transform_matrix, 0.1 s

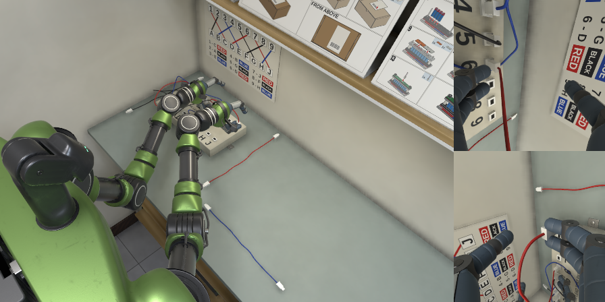R 712 288 203, 76 -2 -65, -65 1 -76, 37, tips 0 -28 146, 12 26 147, -12 26 147. L 772 491 137, 79 1 -62, 62 2 79, 89, tips 0 52 146, 12 -53 146, -12 -55 146. Base. Camera 5 -455 1218, 43 49 -76, 75 -66 0
right matrix: -0.022 -0.646 0.763 0.712 -1.000 0.008 -0.022 0.288 0.008 -0.763 -0.646 0.203; gripper: 0.037; thumb: 0.000 -0.028 0.146; index: 0.012 0.026 0.147; middle: -0.012 0.026 0.147
left matrix: -0.023 0.617 0.787 0.772 1.000 0.019 0.014 0.491 -0.007 0.787 -0.617 0.137; gripper: 0.089; thumb: 0.000 0.052 0.146; index: 0.012 -0.053 0.146; middle: -0.012 -0.055 0.146
base: 0.000 0.000 0.000

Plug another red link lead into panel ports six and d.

right matrix: -0.022 -0.646 0.763 0.712 -1.000 0.007 -0.022 0.288 0.009 -0.763 -0.646 0.203; index: 0.012 0.026 0.146
left matrix: -0.022 0.617 0.787 0.772 1.000 0.019 0.013 0.492 -0.007 0.787 -0.617 0.136; gripper: 0.086; index: 0.012 -0.051 0.147; middle: -0.012 -0.052 0.147
